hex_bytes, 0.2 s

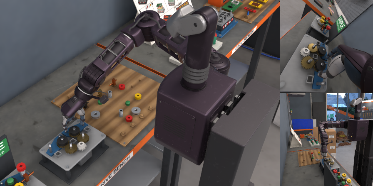R -200 994 935, 0 100 0, -83 0 -55, 30, tips 13 10 105, 12 68 105, 6 37 55, -8 36 49, -18 35 44. Base. Camera 1990, 2 67 75, 100 -3 0

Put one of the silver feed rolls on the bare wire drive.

7136BB70E8007FD78F9ED7FF80E80080D8018018007FF8278007F38188057FC816800800800
